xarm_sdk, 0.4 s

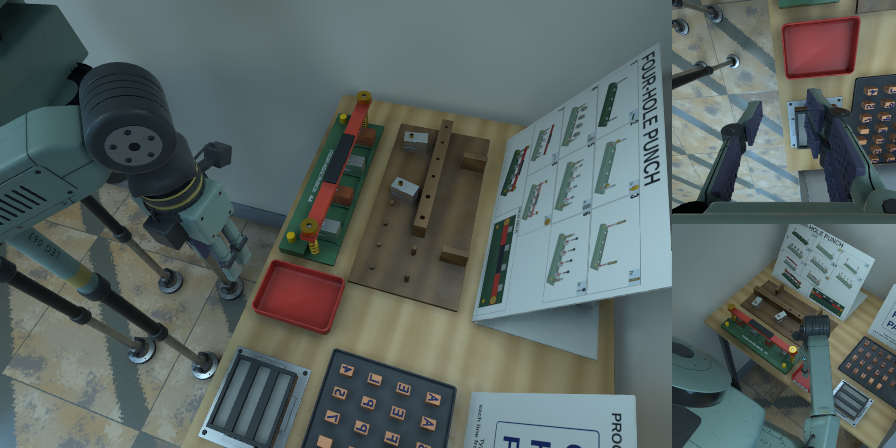R 495 -160 205, 0 0 -100, 97 -24 0, 44. Base. Camera 729 -376 687, -15 50 -85, 98 18 -7
arm.set_servo_cartesian([495.0, -160.2, 205.4, 179.9, 0.2, 76.4])
arm.set_gripper_position(310)
base.move(0.0, 0.0, 0.0)

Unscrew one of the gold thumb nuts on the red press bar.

arm.set_servo_cartesian([517.7, -129.8, 191.3, 180.0, -0.1, 31.2])
base.move(0.0, -0.2, 0.0)
